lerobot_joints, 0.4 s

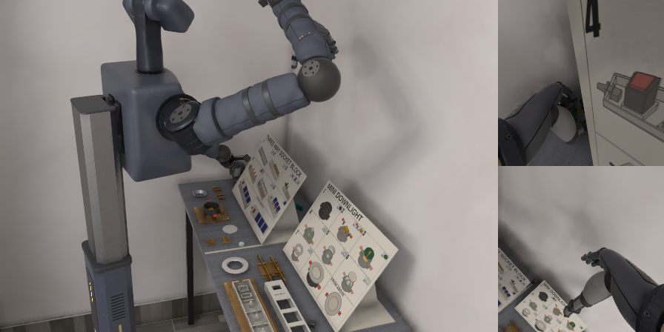R joints 126 43 -76 109 -94 97 -118, 476 -145 695, 15 1 -99, 99 6 15, 96, tips 15 -12 123, 21 106 124, 4 106 125, -13 107 122, -28 104 102. L joints 30 37 -51 53 9 -35 83, 598 433 4, 14 -6 -99, -77 -63 -7, 0, tips 17 -37 105, 18 -60 107, 7 -44 68, -10 -40 61, -21 -40 55. Torso joints 858. Base. Camera -387 -1243 1006, 47 77 -43, 86 -51 4
{"right_j1.pos": 125.6, "right_j2.pos": 43.1, "right_j3.pos": -75.6, "right_j4.pos": 108.9, "right_j5.pos": -93.6, "right_j6.pos": 97.1, "right_j7.pos": -117.8, "right_grip.pos": 100, "right_thumb_x.pos": 15.0, "right_thumb_y.pos": -12.1, "right_thumb_z.pos": 123.1, "right_index_x.pos": 21.1, "right_index_y.pos": 105.7, "right_index_z.pos": 124.2, "right_middle_x.pos": 4.0, "right_middle_y.pos": 106.3, "right_middle_z.pos": 125.3, "right_ring_x.pos": -12.5, "right_ring_y.pos": 106.7, "right_ring_z.pos": 121.6, "right_little_x.pos": -28.2, "right_little_y.pos": 104.4, "right_little_z.pos": 102.2, "left_j1.pos": 29.6, "left_j2.pos": 37.4, "left_j3.pos": -50.5, "left_j4.pos": 53.2, "left_j5.pos": 9.2, "left_j6.pos": -34.7, "left_j7.pos": 82.9, "left_grip.pos": 0, "left_thumb_x.pos": 17.5, "left_thumb_y.pos": -36.9, "left_thumb_z.pos": 105.1, "left_index_x.pos": 18.2, "left_index_y.pos": -59.9, "left_index_z.pos": 107.1, "left_middle_x.pos": 6.8, "left_middle_y.pos": -43.5, "left_middle_z.pos": 68.2, "left_ring_x.pos": -9.8, "left_ring_y.pos": -40.0, "left_ring_z.pos": 60.8, "left_little_x.pos": -20.6, "left_little_y.pos": -39.7, "left_little_z.pos": 54.8, "t1.pos": 858.2, "forward.pos": 0.0, "left.pos": 0.0, "turn_left.pos": 0.0}

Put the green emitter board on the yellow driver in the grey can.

{"right_j1.pos": 125.6, "right_j2.pos": 43.1, "right_j3.pos": -75.7, "right_j4.pos": 108.9, "right_j5.pos": -93.6, "right_j6.pos": 97.0, "right_j7.pos": -117.9, "right_grip.pos": 100, "right_thumb_x.pos": 14.9, "right_thumb_y.pos": -12.0, "right_thumb_z.pos": 123.1, "right_index_x.pos": 21.1, "right_index_y.pos": 105.6, "right_index_z.pos": 124.3, "right_middle_x.pos": 3.9, "right_middle_y.pos": 106.3, "right_middle_z.pos": 125.3, "right_ring_x.pos": -12.6, "right_ring_y.pos": 106.7, "right_ring_z.pos": 121.6, "right_little_x.pos": -28.2, "right_little_y.pos": 104.3, "right_little_z.pos": 102.2, "left_j1.pos": 29.0, "left_j2.pos": 42.6, "left_j3.pos": -49.2, "left_j4.pos": 63.9, "left_j5.pos": 12.6, "left_j6.pos": -41.4, "left_j7.pos": 81.2, "left_grip.pos": 1, "left_thumb_x.pos": 17.5, "left_thumb_y.pos": -37.9, "left_thumb_z.pos": 105.1, "left_index_x.pos": 18.2, "left_index_y.pos": -58.4, "left_index_z.pos": 106.6, "left_middle_x.pos": 6.8, "left_middle_y.pos": -43.5, "left_middle_z.pos": 66.8, "left_ring_x.pos": -9.8, "left_ring_y.pos": -41.0, "left_ring_z.pos": 59.1, "left_little_x.pos": -20.6, "left_little_y.pos": -40.7, "left_little_z.pos": 54.0, "t1.pos": 858.2, "forward.pos": 0.0, "left.pos": 0.0, "turn_left.pos": 0.0}
